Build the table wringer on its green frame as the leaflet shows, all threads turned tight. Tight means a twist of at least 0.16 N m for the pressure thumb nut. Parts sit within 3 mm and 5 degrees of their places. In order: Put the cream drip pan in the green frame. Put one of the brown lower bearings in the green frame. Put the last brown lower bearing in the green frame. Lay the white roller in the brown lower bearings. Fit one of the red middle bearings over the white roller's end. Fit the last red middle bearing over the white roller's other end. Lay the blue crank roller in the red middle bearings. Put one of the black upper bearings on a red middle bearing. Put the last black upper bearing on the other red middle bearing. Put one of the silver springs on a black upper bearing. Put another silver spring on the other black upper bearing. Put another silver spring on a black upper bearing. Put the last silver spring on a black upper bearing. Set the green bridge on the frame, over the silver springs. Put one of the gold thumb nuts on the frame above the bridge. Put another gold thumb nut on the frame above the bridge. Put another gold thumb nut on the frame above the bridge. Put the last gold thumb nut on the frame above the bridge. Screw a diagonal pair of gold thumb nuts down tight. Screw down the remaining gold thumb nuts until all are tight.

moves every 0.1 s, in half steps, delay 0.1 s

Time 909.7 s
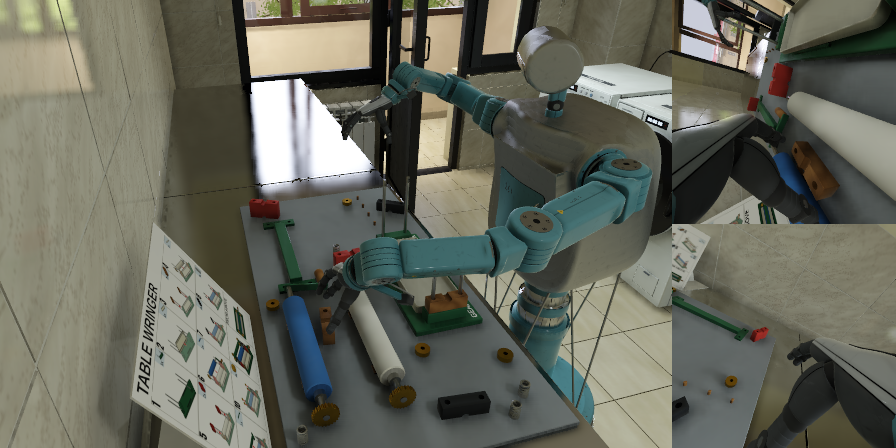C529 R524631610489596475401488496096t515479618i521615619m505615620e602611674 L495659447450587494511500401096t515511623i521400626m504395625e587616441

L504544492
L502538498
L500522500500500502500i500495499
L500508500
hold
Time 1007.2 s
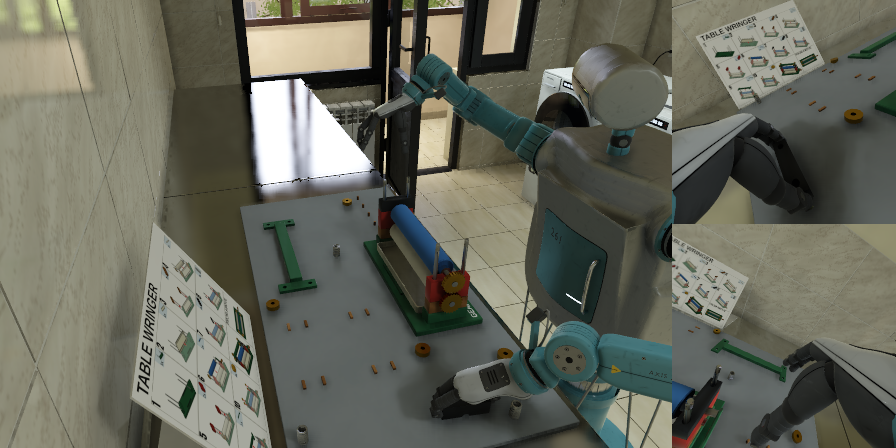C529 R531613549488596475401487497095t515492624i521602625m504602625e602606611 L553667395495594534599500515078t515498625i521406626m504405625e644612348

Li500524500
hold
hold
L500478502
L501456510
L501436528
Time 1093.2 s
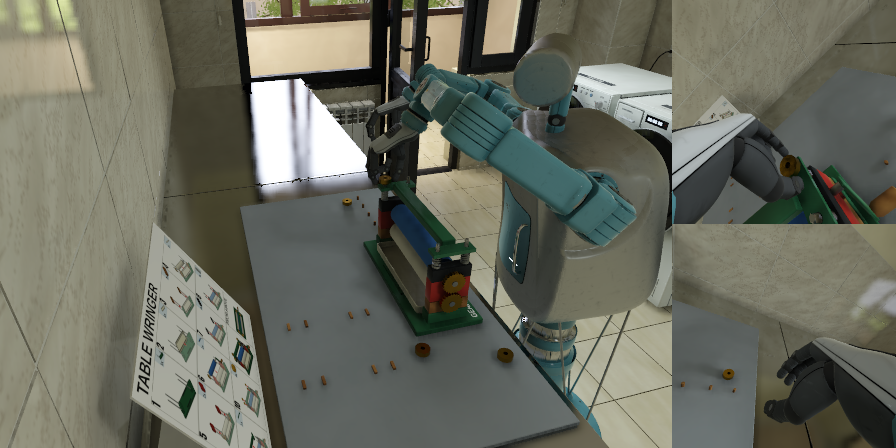C529 R536630609482596479403487522035t515522625i521572625m504572625e628611650 L530622523501600501597499525021t515478624i515428625m506457573e561569456

L501472488
L502470464
L503478438
L502486414502502502500
L503492402504502506500e521502393
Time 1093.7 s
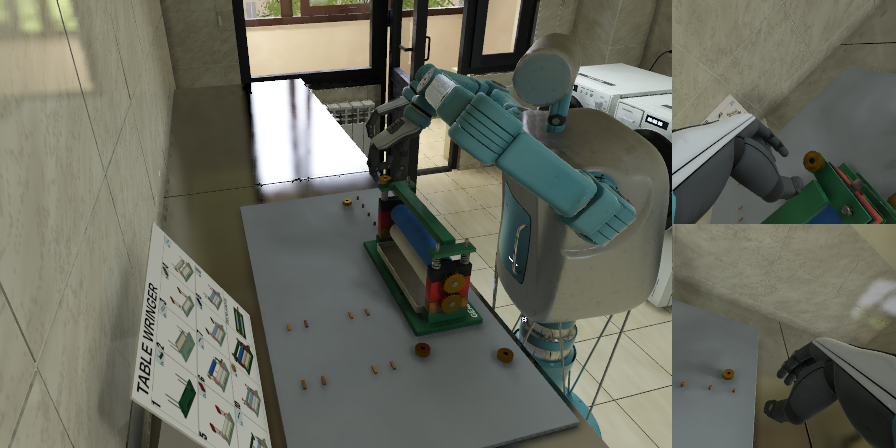C529 R536630609482596479403487522035t515522625i521572625m504572625e628611650 L530617514500600501597499525021t515479624i515428625m506456574e563567449

L503496398506502506500e530506388
L503496398506502506500
L503496396506504506500
L503496396506502506500
L505498396506502506500
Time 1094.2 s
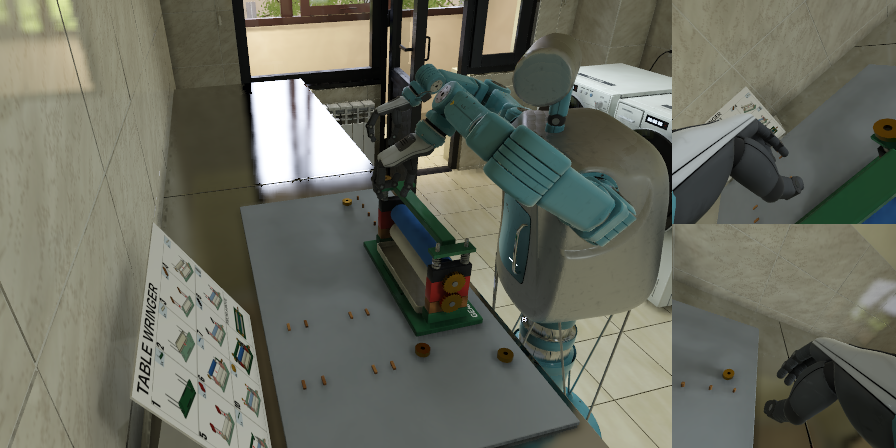C529 R535630609482596479403487522035t515522625i521572625m504572625e628611650 L530615486494600508597504522021t515479624i515428625m506456574e570571419

L505498398506502506500
L503496398506502506500e572548412
L503496398504502506500
L505496398504502506500
L503496396506502506500
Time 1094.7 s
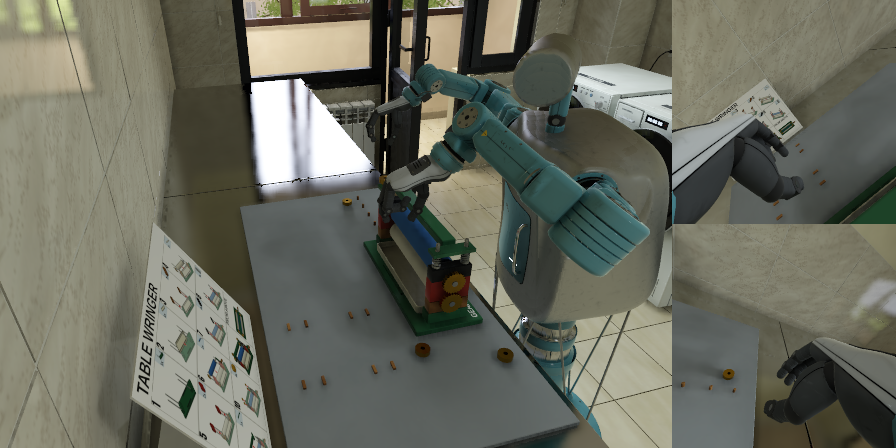C529 R536630609482596479403487522035t515522625i521572625m504572625e628611650 L531614459489598514598508520021t515479624i515428625m506456574e588584394

L503496396506502506500
L503498398506502506500
L503498404506502506500
L502496412506502506500
L503498432
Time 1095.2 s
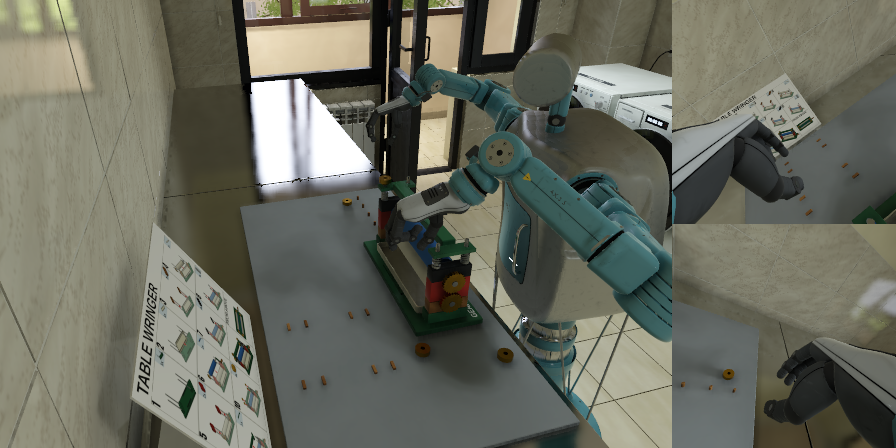C529 R536630609482596479403487522035t515522625i521572625m504572625e628611650 L532613433484597520597512519021t515479624i515428625m506456574e608601381

L502498454
L501500476
L500500492
hold
hold
L500500500
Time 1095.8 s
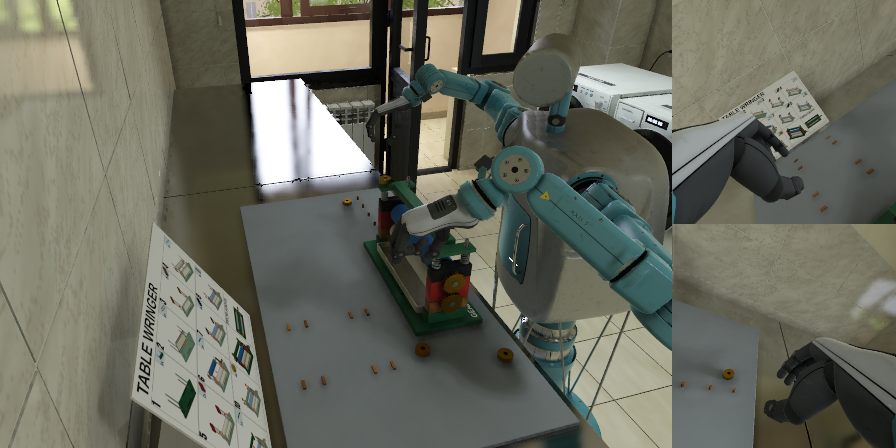C529 R536630609482596479403487522035t515522625i521572625m504572625e627611650 L532613424483596521597513519021t515479624i515428625m506456574e615606379

B496500508
B489499523
B482497541
B476495554
B473495560
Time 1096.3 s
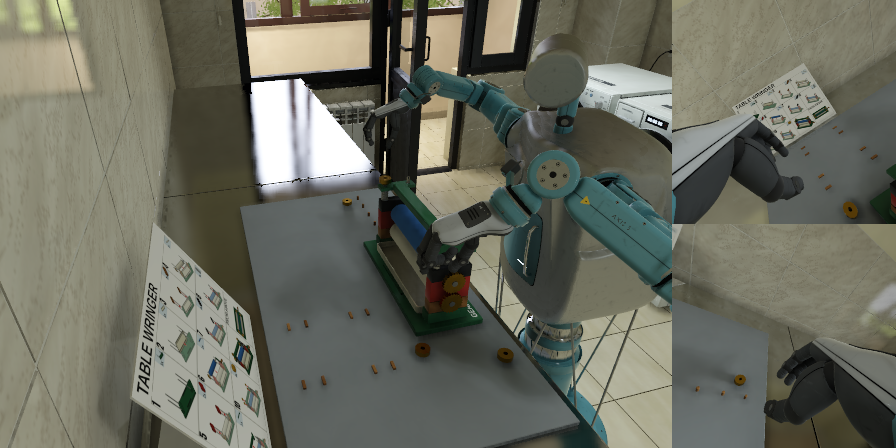C529 R533630600484596477402487513035t515522625i521572625m504572625e623611649 L546613415481596520595513527021t515479624i515428625m506456574e628606378

B473496558
B477496549
B484497535
B493499516
hold
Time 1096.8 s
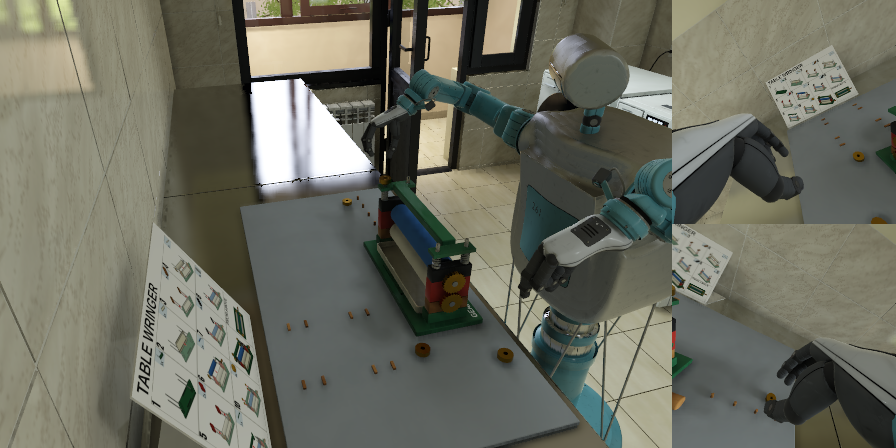C529 R532630581488596475401486496035t515522625i521572625m504572625e610611645 L578613401478596516589513544021t515479624i515428625m506456574e668606380

hold
hold
hold
hold
hold
hold
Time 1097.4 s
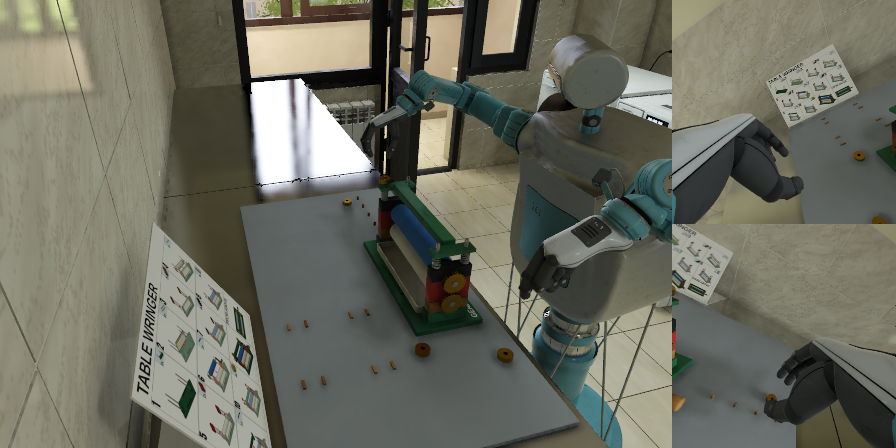C529 R531630581488596475401487496035t515522625i521572625m504572625e609611645 L577613401478596516589513544021t515479624i515428625m506456574e668606380

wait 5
Rt500495501i499506502m500494497
Rt500484502i498518502m501482484
Rt500473500i496524500m502472464
Rt500473497i495523497m502480461
Rt500481496i496516496m501490471
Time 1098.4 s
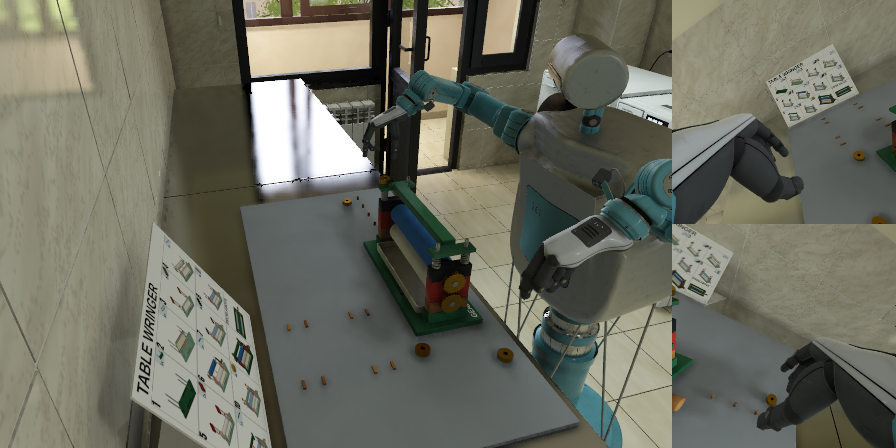C529 R531630581488596475401487496054t515502626i518593627m505547599e609611645 L577613401478596516589513544021t515479624i515428625m506456574e668606380

Rt500490498m501499485
Rm500500492
hold
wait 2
R498502500t500503501i500498501
R486516503t500511501i500487502
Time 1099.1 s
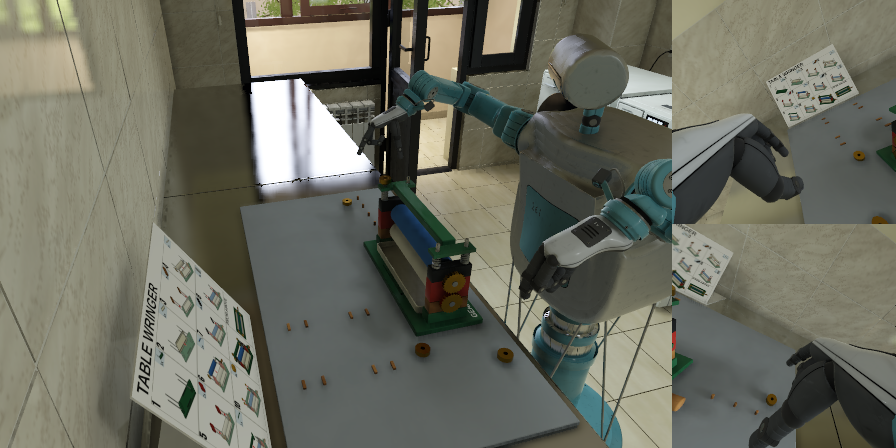C529 R531630581488596475401487496072t515488623i515605623m506544575e609611645 L577613401478596516589513544021t515479624i515428625m506456574e668606380

R470532508502498500500t500516501i500482502
R452550510510492495500t500513501
R440564511520486491500t500511500i500489500
R432572511524484491500t500512500i500489500
R432576511526482493500t500511500i500489500
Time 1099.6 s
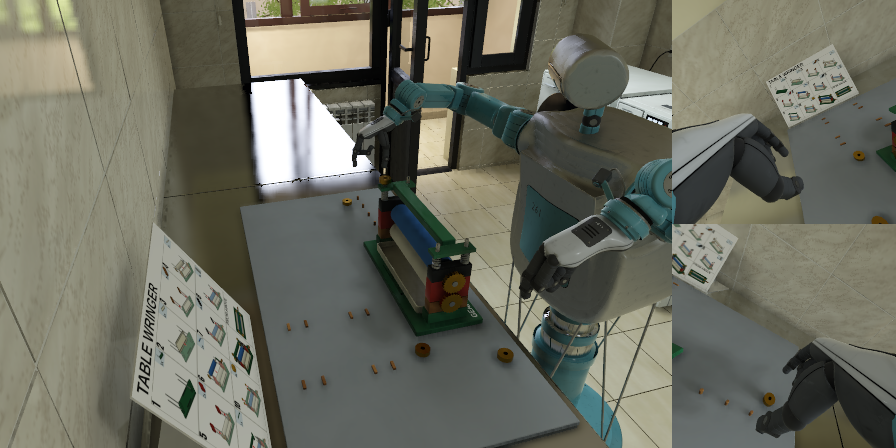C529 R522640583493598481401491490045t515505625i515586626m506544575e603610643 L577613401478596516589513544021t515479624i515428625m506456574e668606380

R442578509524482493500t500510500i500495500
R454574508522486495500t500502500i500496500
R472558505514492497500t500502500i500498500
R488542503t500499500
R496522500t500507499i500492499m500500498
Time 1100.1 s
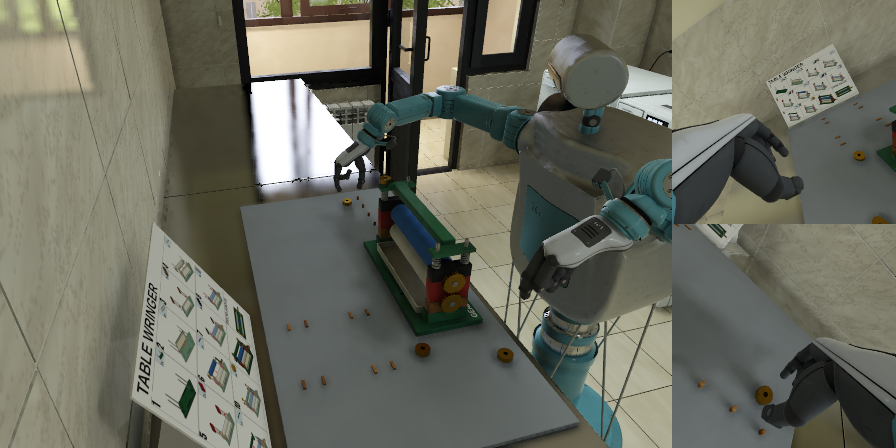C529 R509659586501600500403500475029t515516625i515576626m506544575e590611637 L577613401478596516589513544021t515479624i515428625m506456574e668606380

Rt500502500i500499500m500500499
Ri500501500
Rm500500501
hold
hold
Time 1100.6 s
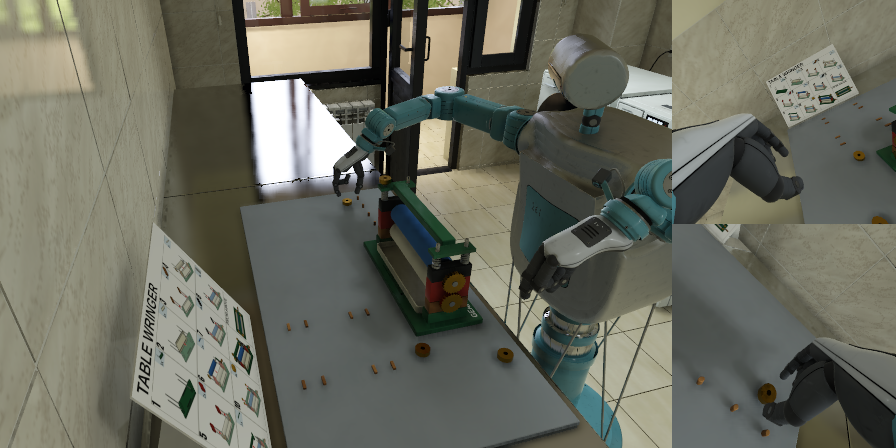C529 R509662586500600500403500475026t515518625i515575625m506544574e590612637 L577613401478596516589513544021t515479624i515428625m506456574e668606380

R500514500
R500530498500498500500
R500536498
R498530498
R500516500
